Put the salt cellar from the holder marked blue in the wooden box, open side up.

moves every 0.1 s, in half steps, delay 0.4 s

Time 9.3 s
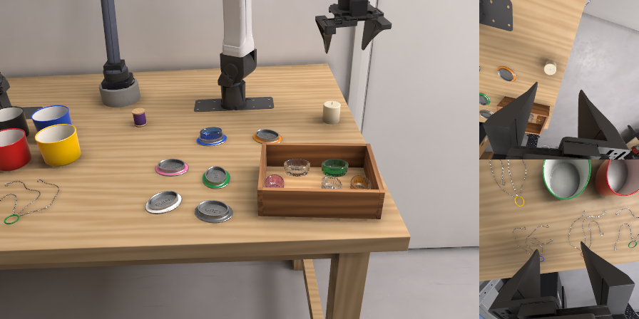C533 R341596417500600503600500500075 L550581477501600500600499500075

hold
L487502496500508500500
L467502492500520500500
L444506486502532500500
L427512479502538500500
L417516475500542500500
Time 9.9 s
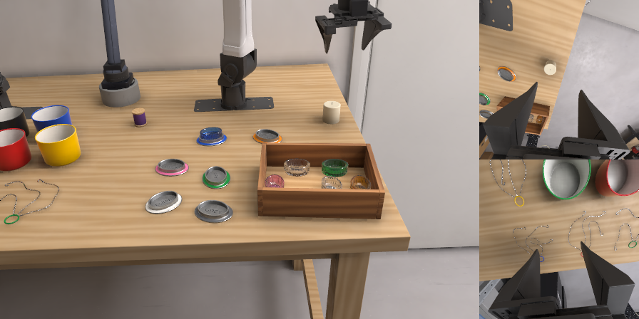C533 R341596417500600503600500500075 L549581477501600500600499500075

L413516477500542500500
L412514479502542500500
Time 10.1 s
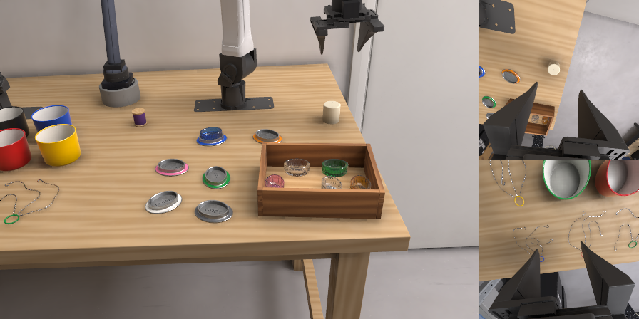C533 R341596417500600503600500500075 L544582475501600501599499489075

L410516480502542500500
L412518482502542500500
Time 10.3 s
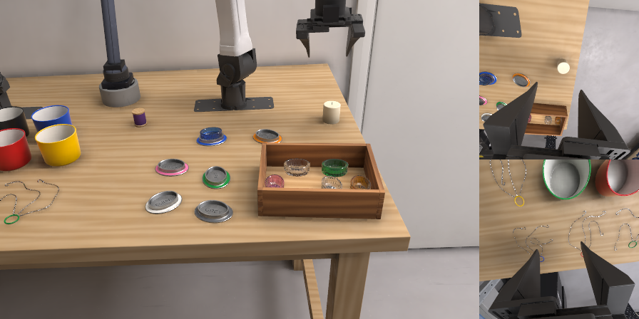C533 R341596417500600503600500500075 L538583473501600501598499479075

L413520485502542500500
L413522485502540500500
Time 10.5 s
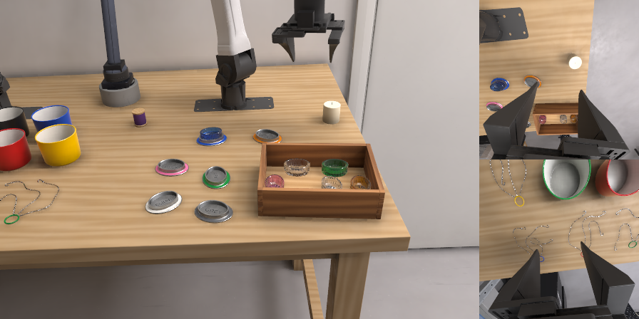C533 R340596417500600503600500500075 L527585470501600501592500461075

L413524485502542498494
L414526483502542498500
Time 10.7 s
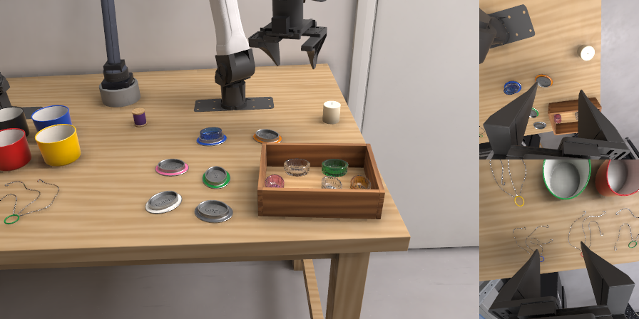C533 R341596417500600503600500500075 L519587467500600501585500448075

L416528483502542500492
L418532482502540500500
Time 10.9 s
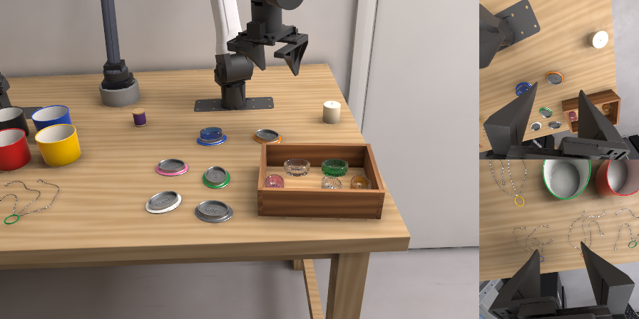C533 R341596417500600503600500500075 L513589466500600501579501439075

L424536483502540498493
L427546485502540498500
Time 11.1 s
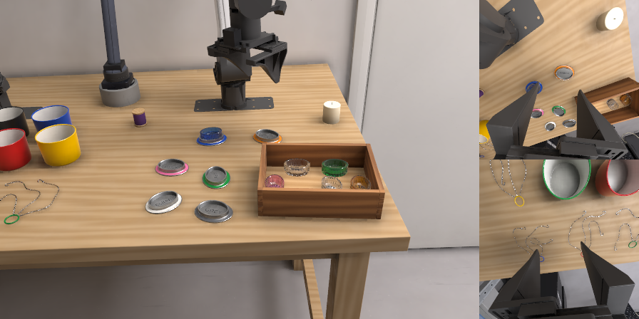C533 R341596417500600503600500500075 L504591464500600501569501428069

L431556486502542500500
L447556491502538500500
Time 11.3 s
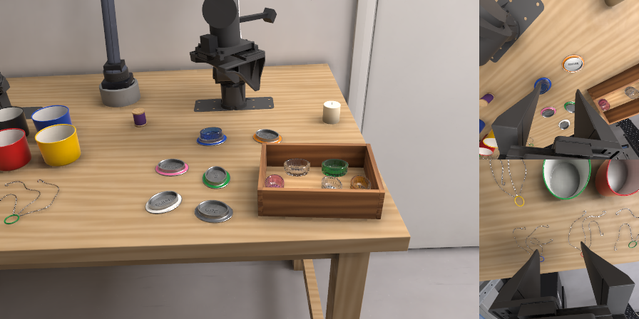C533 R341596417500600503600500500075 L494595461500600501555501417063

L468550494502534500500
L484536499500528498500
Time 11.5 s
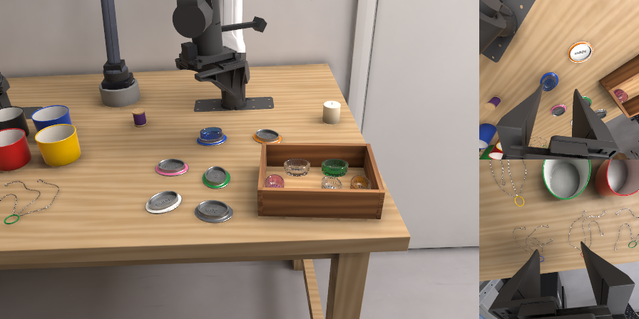C533 R341596417500600503600500500075 L488597459500600502546501411056

L494524501500518498500
L496512501500510500500
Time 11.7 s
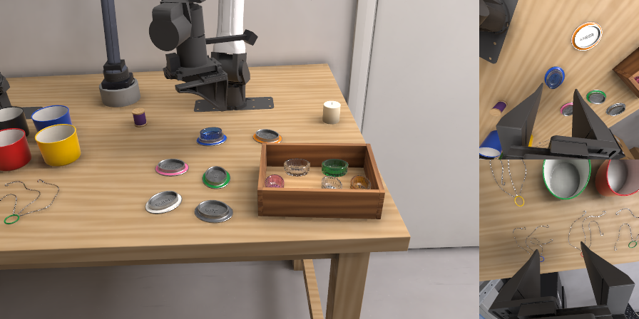C533 R341596417500600503600500500075 L482603458500600502533502406056

hold
L500504502
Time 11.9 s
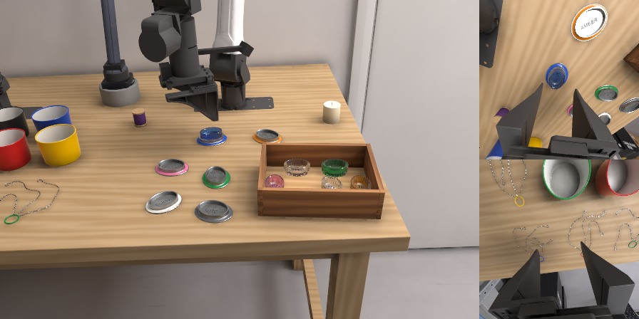C533 R340596417500600503600500500075 L479608457501600502521502402056

hold
hold
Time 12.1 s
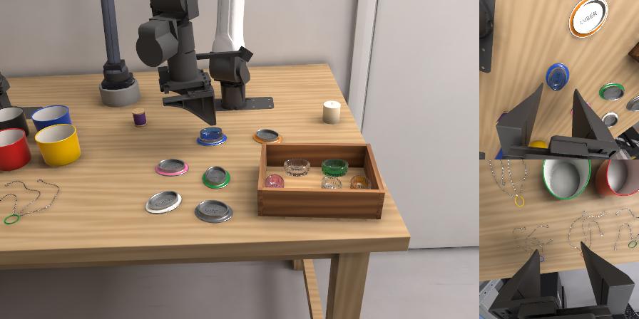C533 R341596417500600503600500500075 L479609457501600502517502402056

L498508500502502500500
L498522502502502502500
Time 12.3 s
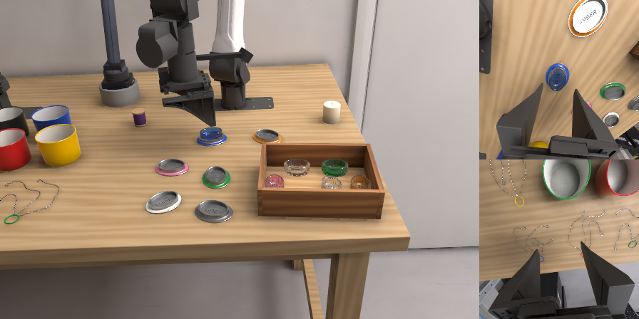C533 R341596417500600503600500500075 L479609457501600502517502401056

L495532503504504503500
L497536504504504503492
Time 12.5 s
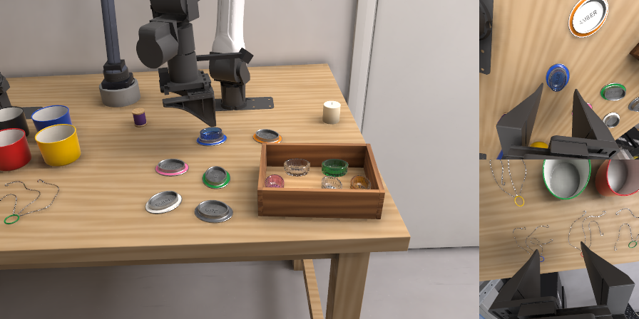C533 R341596417500600503600500500075 L479610457501600502517502401056

L498532502
L500524502502502502500
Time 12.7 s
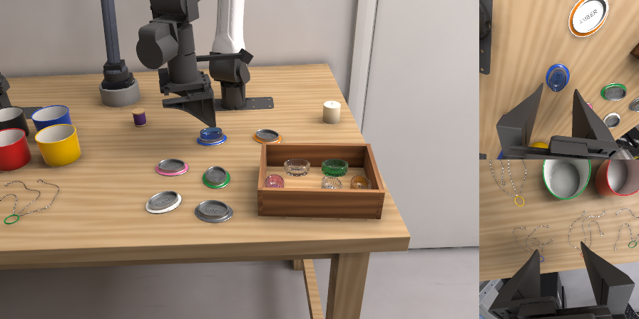C533 R341596417500600503600500500075 L479610457500600503517503401056

L500516500
hold
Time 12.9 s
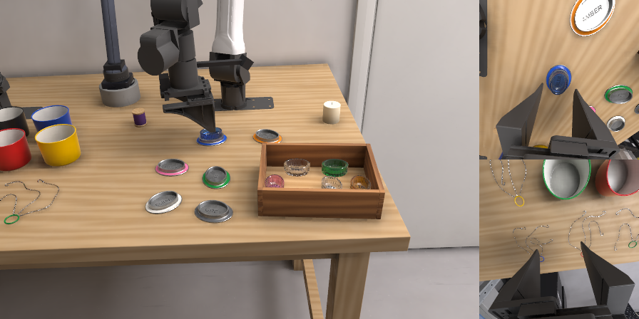C533 R340596417500600503600500500075 L478615457499600504515504401048

hold
L502502500500500500480
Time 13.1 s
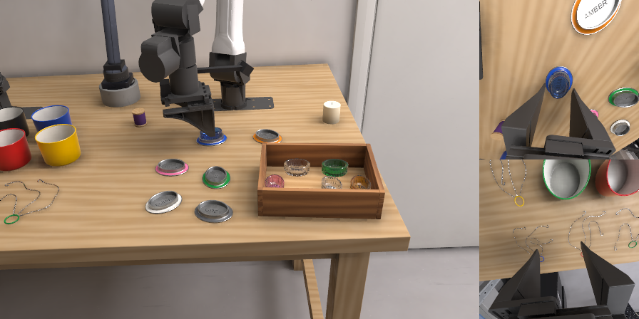C533 R341596417500600503600500500075 L478617458499600504515504401048

hold
hold
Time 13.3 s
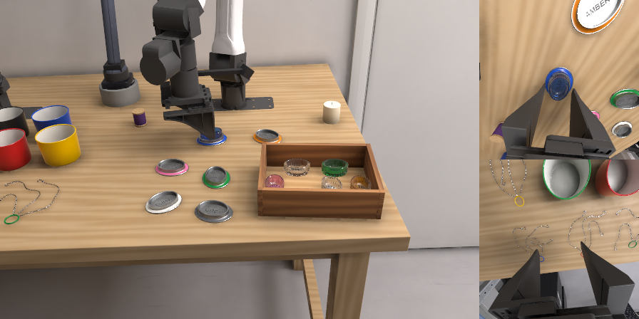C533 R341596417500600503600500500075 L478618457498600504514504401048

hold
hold
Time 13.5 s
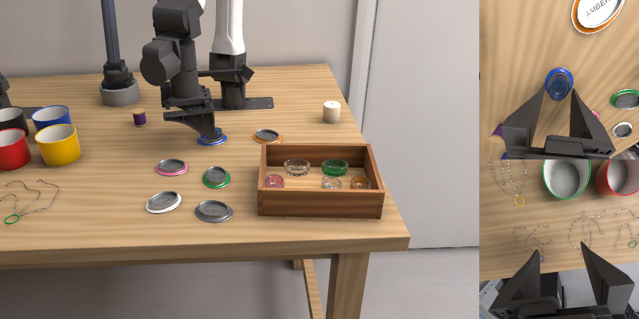C533 R341596417500600503600500500075 L478618457498600504515504401037

L500502502500500500493
L500502502500500500504
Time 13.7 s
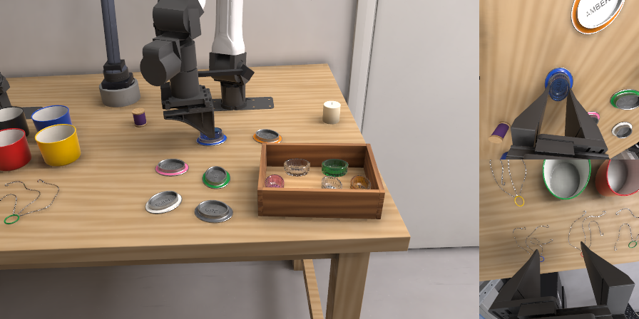C533 R341596417500600503600500500075 L478618457498600504514504401033

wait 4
L500488500
L500470498500498500500
L504444490500494500500
L512428478500490502500
L527430460498486502500
L544442445498486500500
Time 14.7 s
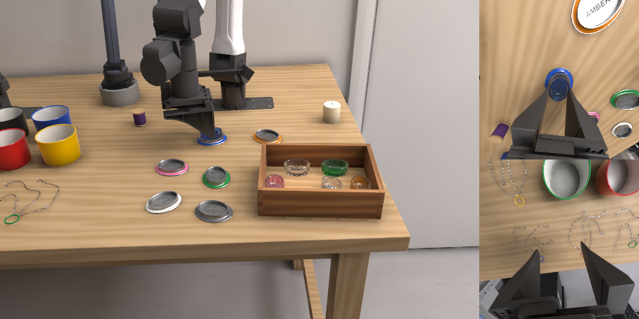C533 R341596417500600503600500500075 L478617458499600505515505401033

L556460433500486500500
L566474426502486500500
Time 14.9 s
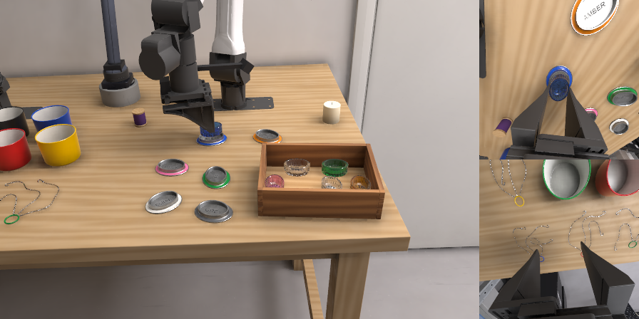C533 R341596417500600503600500500075 L479611457499600505517505402033

L568486423500486500500
L566490422500486500500
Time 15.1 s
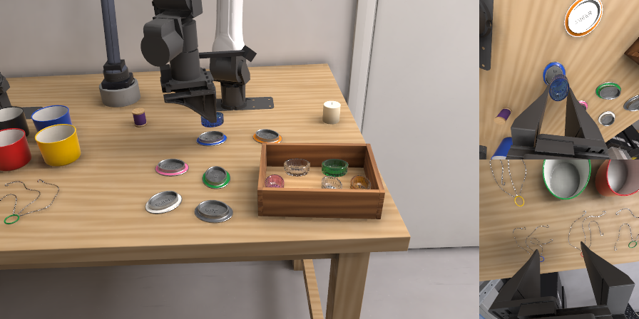C533 R341596417500600503600500500075 L482604452498600504522504402033

L566494422500486500500
L566496422500486500500
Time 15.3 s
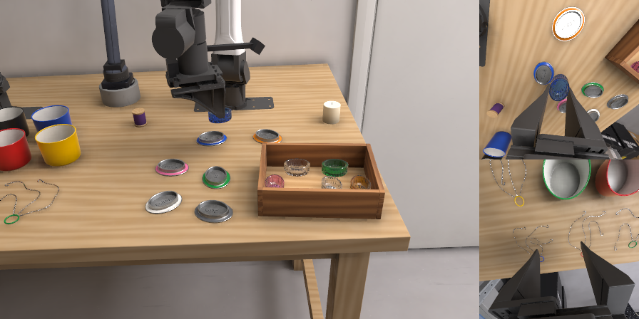C533 R341596417500600503600500500075 L487601446498600504526504404033

L566502422500486500500
L564506422500486500500
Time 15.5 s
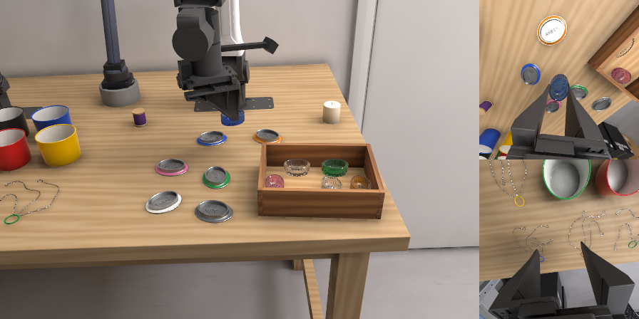C533 R341596417500600503600500500075 L494600438498600504531504405033

L564508422500486500500
L562508424500486500500
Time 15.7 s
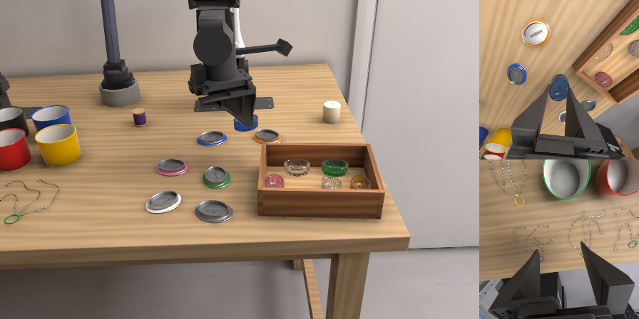C533 R341596417500600503600500500075 L500599431497600504536504407033

L551508438500486500500
L540508454500486502500
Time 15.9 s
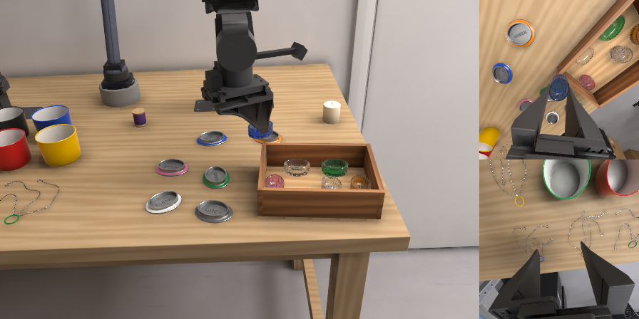C533 R341596417500600503600500500075 L505599425497600503539504408033

L525506472500488502500
L515504482500490500500
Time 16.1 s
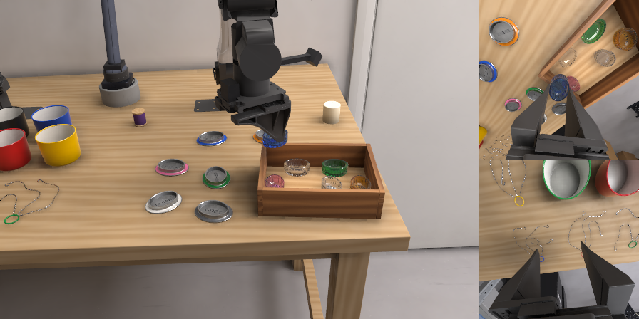C533 R341596417500600503600500500075 L513600415497600503545504411033

L508502491
hold
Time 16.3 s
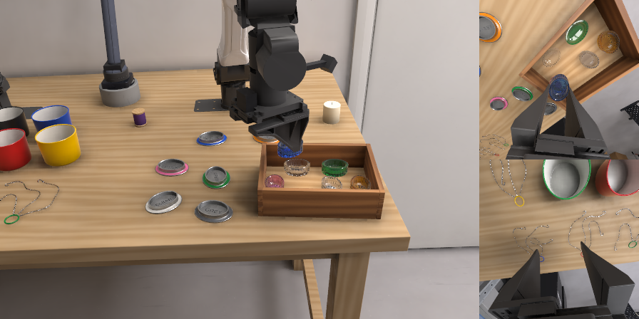C533 R341596417500600503600500500075 L518601410497600503549504413033

hold
hold
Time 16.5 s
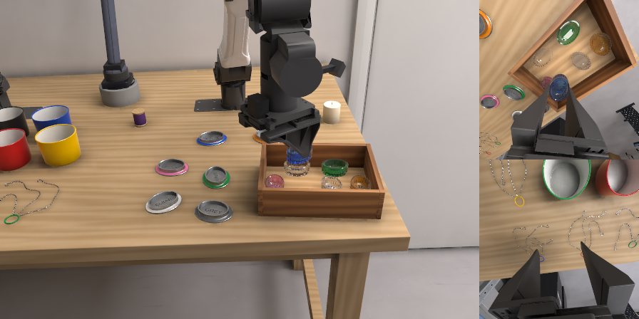C533 R341596417500600503600500500075 L520601407496600502552504415033

L506522503
L507542505
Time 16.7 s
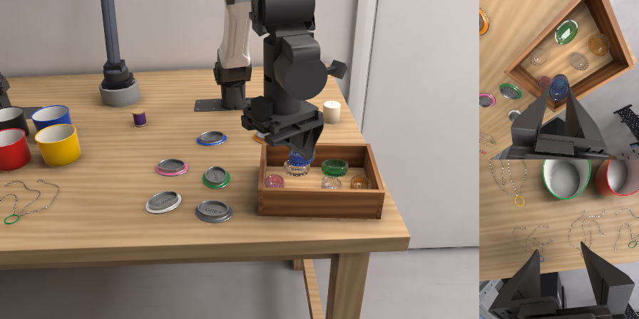C533 R341596417500600503600500500075 L520601407497600503553504415033

L507556507
L504552503
L502548500
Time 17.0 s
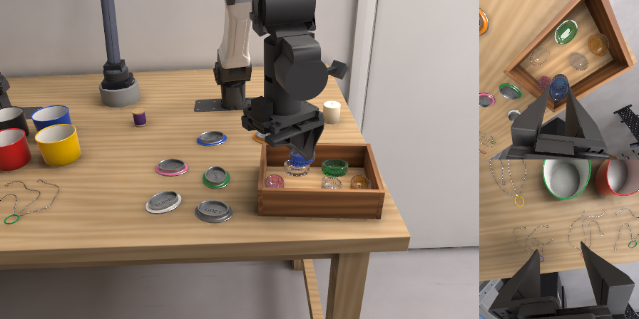C533 R341596417500600503600500500075 L520601406497600502553504415033

L500542500500498500500
L500534502
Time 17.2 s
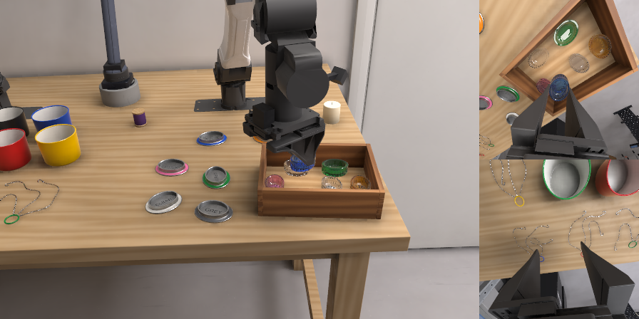C533 R341596417500600503600500500075 L521607407497600503553504416033

L504524503
L504514503
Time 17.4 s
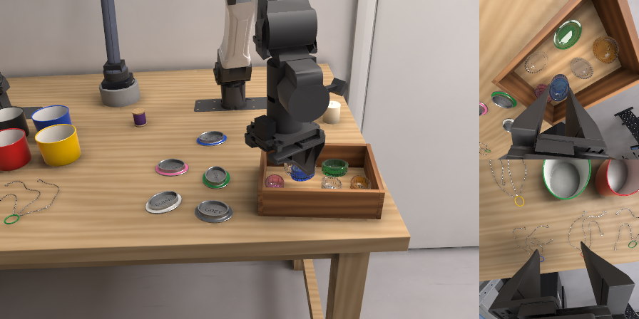C533 R341596417500600503600500500075 L521612407497600502553504416033

hold
hold
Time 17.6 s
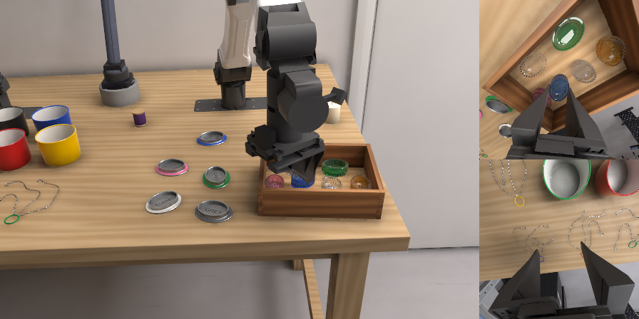C533 R341596417500600503600500500075 L521615407497600502554503416033

L500506502500500498513
hold
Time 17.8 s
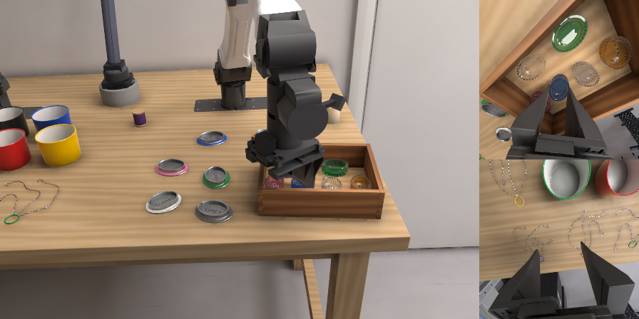C533 R341596417500600503600500500075 L521617407497600502554504416033

hold
L502500500
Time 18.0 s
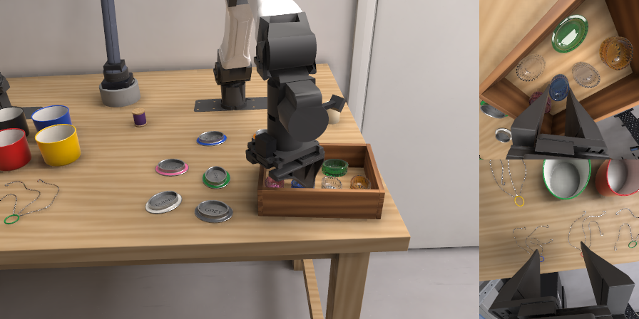C533 R341596417500600503600500500075 L521617407497600502554504416033

L500490500
L500474500
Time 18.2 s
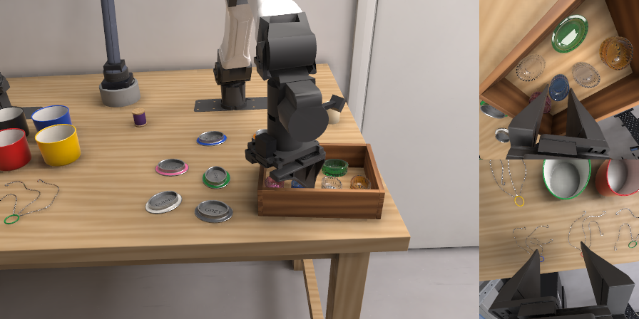C533 R341596417500600503600500500075 L521617407497600502554503416046

L502450498498500500500
L499426496492500499500
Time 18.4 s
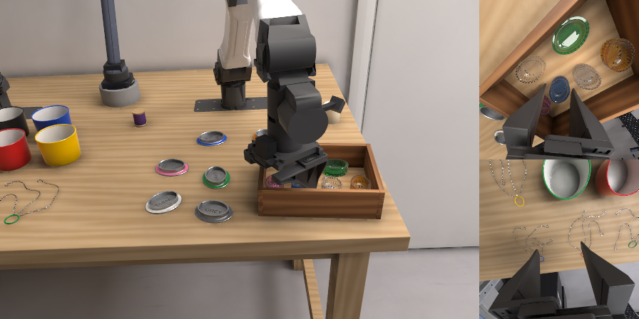C533 R341596417500600503600500500075 L521618407497600502554504416046

L501410496490500496500
L500406498490500496500
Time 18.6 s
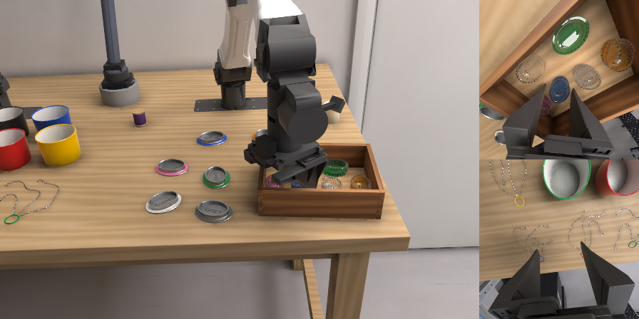C533 R341596417500600503600500500075 L521618408497600503554504416046

L502416500490500496500
L502432502490500498500
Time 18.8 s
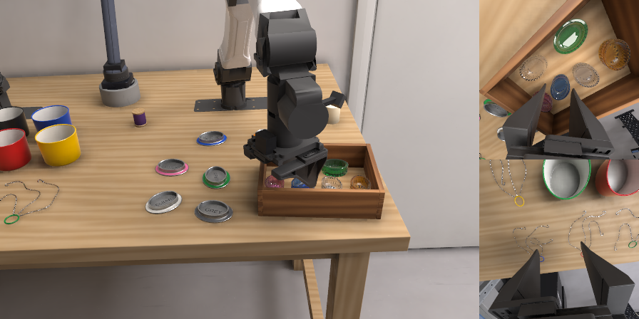C533 R341596417500600503600500500075 L521612408497600503554504416046

L502452502492498499500
hold
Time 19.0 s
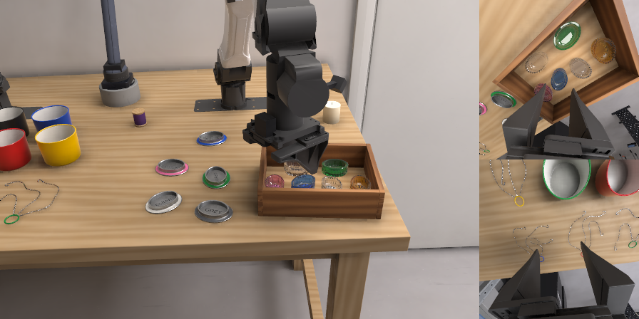C533 R341596417500600503600500500075 L521604407498600499554500416046

L498488500
hold
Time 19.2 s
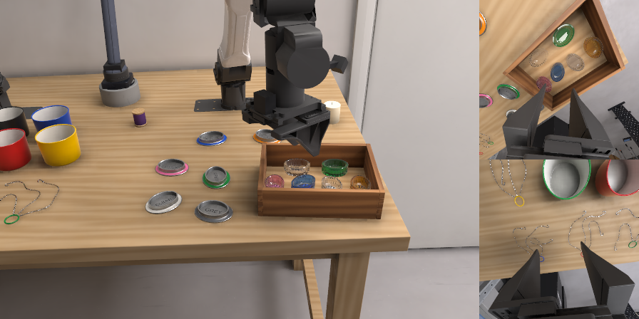C533 R341596417500600503600500500075 L522596407499600496554497416046

hold
hold
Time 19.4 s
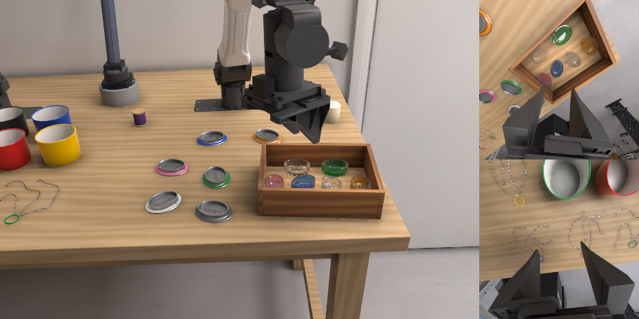C533 R341596417500600503600500500075 L522593407500600494554495416046

hold
hold
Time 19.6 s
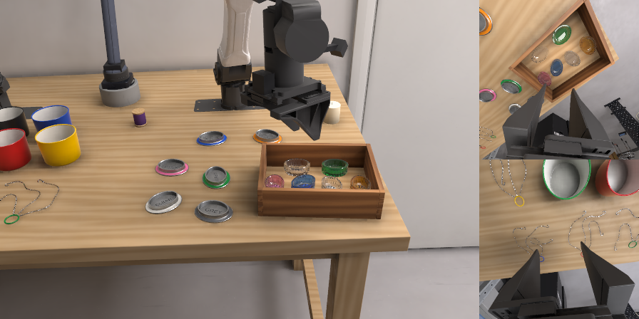C533 R341596417500600503600500500075 L521592407500600494554495416046

hold
hold
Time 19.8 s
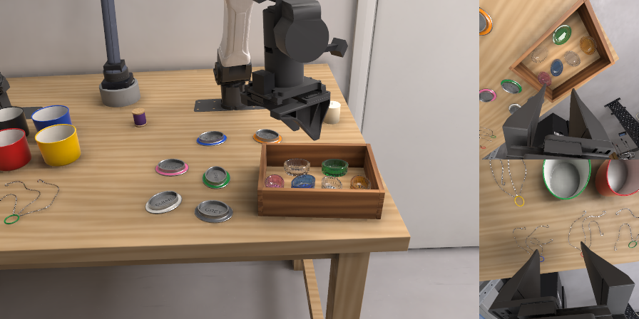C533 R341596417500600503600500500075 L521592407500600494554495416046

hold
hold
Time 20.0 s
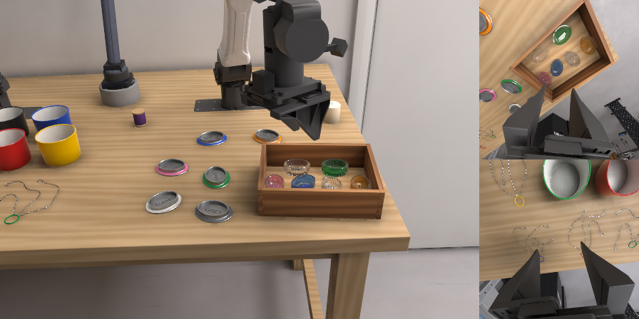C533 R341596417500600503600500500075 L521592407500600494554495416046

hold
hold
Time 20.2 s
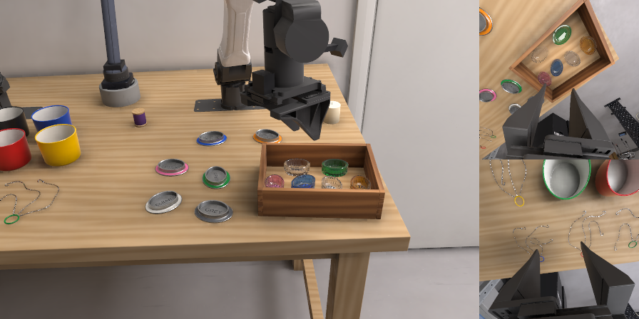C533 R341596417500600503600500500075 L521592407500600494554495416046

done
